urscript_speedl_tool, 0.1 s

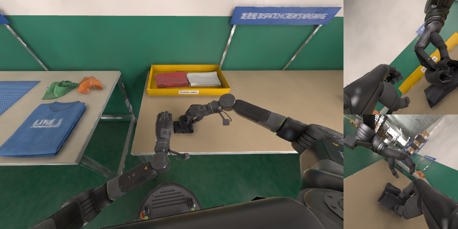R 99 527 370, -34 94 1, -94 -35 3, 6, tips 14 32 125, 20 53 126, 4 53 126, -13 49 122, -28 49 110. L -21 494 356, -6 55 83, -14 82 -56, 50, tips 15 -14 124, 21 -79 125, 4 -79 125, -13 -80 122, -27 -82 110. Base. Head -8 48. Camera 560, 0 78 63, 100 -1 0

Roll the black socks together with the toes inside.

speedl(in_tool([-0.004, 0.012, -0.019, 0.33, -0.02, -0.01]), a=5) # right
rq_move(254) # right
set_thumb([0.000, 0.000, 0.000]) # right
set_index([0.000, 0.000, 0.000]) # right
set_middle([0.000, 0.000, 0.000]) # right
set_ring([0.000, 0.000, 0.000]) # right
set_little([0.000, 0.000, 0.000]) # right
speedl(in_tool([-0.029, 0.006, -0.007, 0.01, 0.07, 0.06]), a=5) # left
rq_move(122) # left
set_thumb([0.000, 0.000, 0.000]) # left
set_index([0.000, 0.000, 0.000]) # left
set_middle([0.000, 0.000, 0.000]) # left
set_ring([0.000, 0.000, 0.000]) # left
set_little([0.000, 0.000, 0.000]) # left
set_base([0.000, 0.000, 0.00])
set_head([0.00, 0.00])
